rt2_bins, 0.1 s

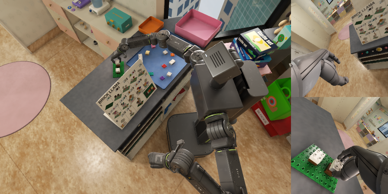R 616 -513 66, 0 1 -100, 100 -3 0, 26, tips 13 18 104, 20 57 105, 5 58 105, -8 36 47, -18 35 43. L 382 300 329, 0 0 -100, -97 26 0, 30, tips 13 -10 104, 12 -69 105, 5 -37 63, -8 -34 55, -17 -32 50. Base. Camera 397 388 1157, 1 -45 -89, -99 9 -6

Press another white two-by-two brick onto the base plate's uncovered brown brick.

0 127 128 125 128 128 128 219 128 128 128 128 128 128 128 128 128 128 128 128 128 128 128 128 128 128 128 128 128 159 128 128 128 128 128 128 128 128 128 128 128 128 128 128 128 128 128 128
